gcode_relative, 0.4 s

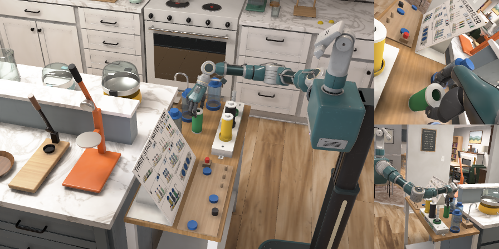R 580 -319 979, 0 0 -100, 45 89 0, 47, tips 15 13 124, 24 76 125, 6 76 125, -10 41 65, -21 39 59. Base. Camera 415 1377 2185, 10 -79 -60, -99 -14 2

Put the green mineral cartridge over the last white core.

G91 G1 X-0.3 Y0.0 Z2.6 A0.0 B0.0 C0.0 S31.3
M100 (thumb) 0.8 7.4 -2.1
M100 (index) -0.3 -6.0 -1.0
M100 (middle) 0.0 -4.6 -1.4
M100 (ring) 0.0 0.0 -2.2
M100 (little) -0.2 0.1 -3.0
